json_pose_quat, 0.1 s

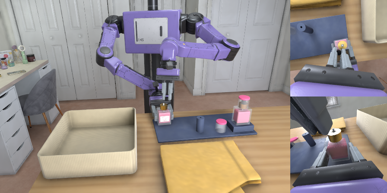R 570 142 39, 91 33 -25, 34 -94 0, 62. L 549 154 125, 30 0 -96, -2 -100 0, 14. Camera 1398 271 491, -89 -23 -39, -23 97 -4
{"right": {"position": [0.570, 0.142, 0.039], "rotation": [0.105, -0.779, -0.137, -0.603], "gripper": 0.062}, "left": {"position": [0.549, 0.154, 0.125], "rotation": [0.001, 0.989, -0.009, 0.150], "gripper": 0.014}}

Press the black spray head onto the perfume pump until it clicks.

{"right": {"position": [0.571, 0.142, 0.037], "rotation": [0.105, -0.780, -0.138, -0.601], "gripper": 0.052}, "left": {"position": [0.553, 0.144, 0.128], "rotation": [0.004, 0.988, -0.015, 0.151], "gripper": 0.000}}
